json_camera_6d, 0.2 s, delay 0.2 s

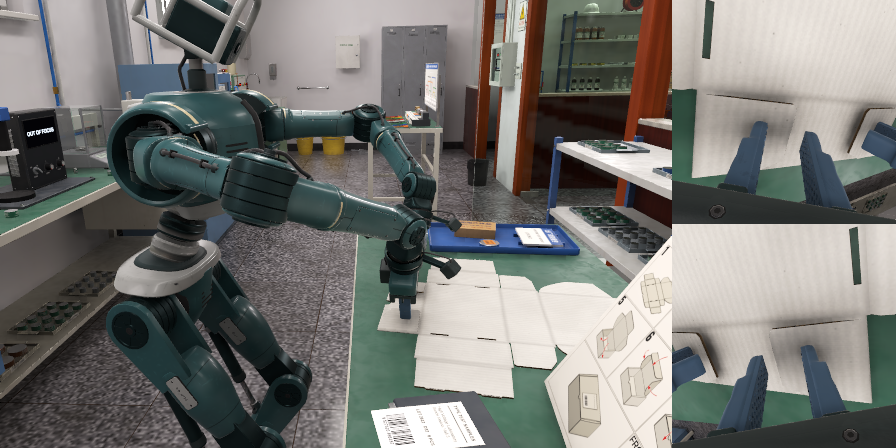R 138 159 994, 12 74 66, -19 67 -72, 30. L 165 124 1103, -9 99 -13, -22 -14 -97, 29. Base. Camera 478, -2 -96 -30
{"right": {"position": [0.138, 0.159, 0.994], "rotation": [0.975, 0.045, -0.220, -0.192, 0.671, -0.716], "gripper": 0.030}, "left": {"position": [0.165, 0.124, 1.103], "rotation": [0.972, 0.063, -0.226, -0.215, -0.143, -0.966], "gripper": 0.029}, "base": [0.000, 0.000, 0.000]}

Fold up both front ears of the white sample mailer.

{"right": {"position": [0.130, 0.130, 0.955], "rotation": [0.975, 0.048, -0.219, -0.212, 0.507, -0.836], "gripper": 0.030}, "left": {"position": [0.170, 0.079, 1.119], "rotation": [0.973, 0.064, -0.224, -0.228, 0.062, -0.972], "gripper": 0.030}, "base": [0.000, 0.000, 0.000]}
